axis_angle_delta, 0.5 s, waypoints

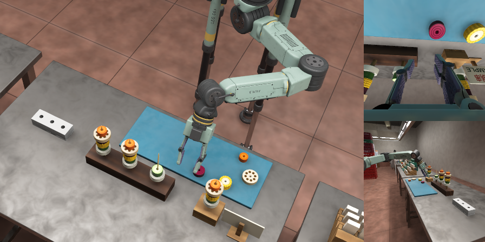R 826 -99 106, 50 -10 -86, 20 98 0, 47. Base. Camera 1695 -49 1457, -60 -6 -80, -20 98 8

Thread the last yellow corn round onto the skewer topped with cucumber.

position: -0.3 12.9 -3.6; rotation: 0.01 0.03 1.00 4.9; gripper: 5.0
base: 0.0 0.0 0.0
